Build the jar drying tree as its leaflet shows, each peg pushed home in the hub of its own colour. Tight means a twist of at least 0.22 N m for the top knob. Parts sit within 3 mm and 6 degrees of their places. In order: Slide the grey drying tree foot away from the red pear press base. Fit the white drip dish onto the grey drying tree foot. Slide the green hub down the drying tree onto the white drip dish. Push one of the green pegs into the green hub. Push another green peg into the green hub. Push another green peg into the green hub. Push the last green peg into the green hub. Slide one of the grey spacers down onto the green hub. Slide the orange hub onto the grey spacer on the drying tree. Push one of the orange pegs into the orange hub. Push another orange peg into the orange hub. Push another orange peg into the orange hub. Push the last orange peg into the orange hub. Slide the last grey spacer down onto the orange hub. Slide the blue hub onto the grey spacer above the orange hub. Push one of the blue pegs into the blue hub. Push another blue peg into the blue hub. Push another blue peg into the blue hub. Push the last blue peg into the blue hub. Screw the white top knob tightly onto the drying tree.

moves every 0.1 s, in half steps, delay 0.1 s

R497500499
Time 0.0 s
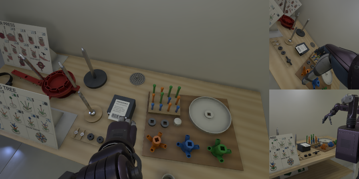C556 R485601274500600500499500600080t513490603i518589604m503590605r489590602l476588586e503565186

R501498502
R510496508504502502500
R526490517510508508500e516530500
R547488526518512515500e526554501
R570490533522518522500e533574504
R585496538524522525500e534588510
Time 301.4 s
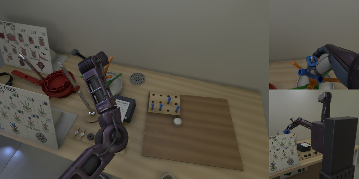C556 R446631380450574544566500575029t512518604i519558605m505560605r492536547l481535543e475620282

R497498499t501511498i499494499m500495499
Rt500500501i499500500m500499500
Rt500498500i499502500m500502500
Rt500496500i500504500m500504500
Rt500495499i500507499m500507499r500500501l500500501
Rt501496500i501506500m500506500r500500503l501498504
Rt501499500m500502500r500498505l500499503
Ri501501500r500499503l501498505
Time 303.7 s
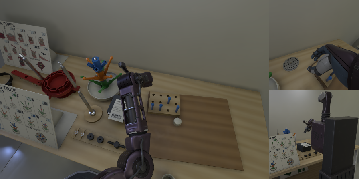C556 R504644357480586546594503534026t512520604i520559605m506559605r492534555l482533550e493621263

R597548466488530493500
R597548466488530493500
R591546467489528495500
R584540470489526495500
R564530476492520496500
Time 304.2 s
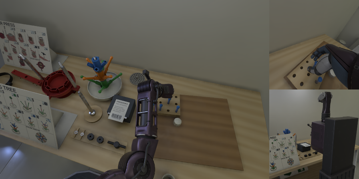C556 R530657348495591540600502509026t512520604i520559605m506559605r492534555l482533550e494622261

R538518484495514496500
R513506494
hold
hold
R497498499
hold
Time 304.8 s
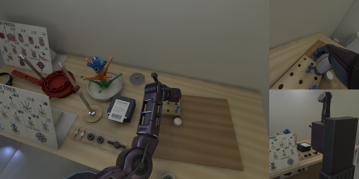C556 R537660346500593538600500501026t512520604i520559605m506559605r492534555l482533550e492622264

hold
R497514499
R497530499
R497544499
R497548499
R499542498
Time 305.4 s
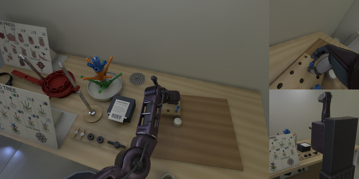C556 R537667346500593537600500501026t512520604i520559605m506559605r492534555l482533550e491624264

R498530497
R496514498
hold
hold
Rt500505500i500495500m500495500
hold
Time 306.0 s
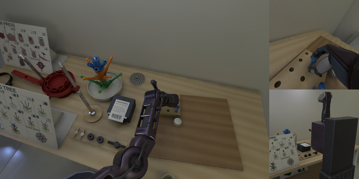C556 R537673346500593538600500501026t512520604i520559605m506559605r492534555l482533550e489627265

Rt500505500i500495500
Rt500504500i500495500m500495500
Rt500504500i500495500m500495500
Rt500504500i499495500m500495500
Rt500504500i499495500m500495500
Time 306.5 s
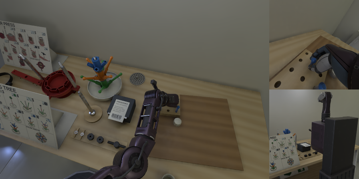C556 R537673346500593538600500501012t512527604i520551605m506551605r492534555l482533550e489627265

Rt500504500i500495500m500495500
Rt500499500i500494500m499500500
Rt500502499i500496499m500498499
Rt501507498i499498499m500497498r500500499
Rt501514496i499498498m500494498r500500498l500500498
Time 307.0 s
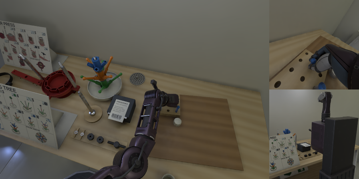C556 R537673346500593538600500501007t512527605i520544606m505548605r492534555l482533550e489627265

Rt501511497m499496498r500500497l501500498
Rm499495498
Ri499496499r500500498l501501498
Rr500500498
Rr500500498l500500498
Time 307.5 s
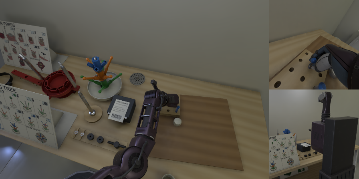C556 R537673346500593538600500501005t513530604i520546605m505548605r492534553l483533548e489627265

hold
R497484499r500500498l500500498
R494460499502498499500
R478434500505492497500e527480472
R450422500510484493500r500501499l500501498
R423422501515476490500
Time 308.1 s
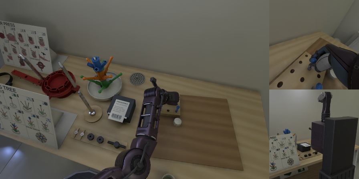C556 R536666346500592539600499503005t513530604i520546605m505548605r492533549l482534545e492625263

R407432502518470488500t500510497i499496498m500494498r500501499
R401436507520466487500t500511496i499495498m500494497r499501499
R400440505520466487500t501512496m500493497
R400438505520466487500r500501499e515492473
R400438505521466488500r500501499
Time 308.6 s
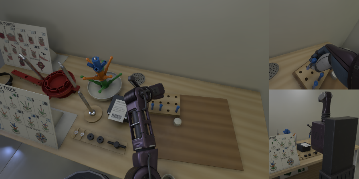C556 R514648348498585552595486526004t513530604i520545605m505548605r491535548l482535543e498624251

R400440505521464488500t500511496
R401440507521466488500
R401440507520466487500
R401440507522466485500
R401444507522466485500e498496508
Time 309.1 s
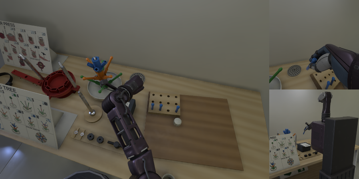C556 R489633350490575565582469548004t513530604i520545605m505548605r492536547l482535543e500624249

R402454506521466488500
R402464506521466488500
R402474506520466487500t500510497i499496498
R403480510520466487500t499509497m500494497
R405484513520468487500t499508498i499497499e484514523
